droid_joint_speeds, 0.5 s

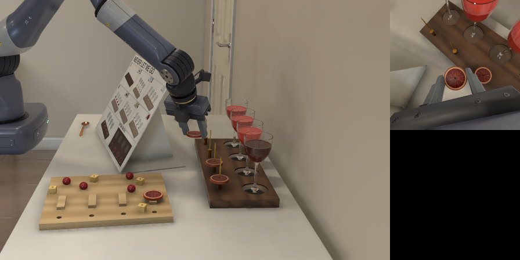R joints 22 54 72 37 54 78, 614 -103 944, 26 42 -87, 85 -53 0, 46. Torso joints 570. Base. Camera 500 -1331 1348, 9 95 -31, 100 -8 3

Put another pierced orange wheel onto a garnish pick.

[-0.15, 0.07, -0.16, -0.02, 0.00, 0.20, 0.67, 0.000, 0.000, 0.000, 0.000]
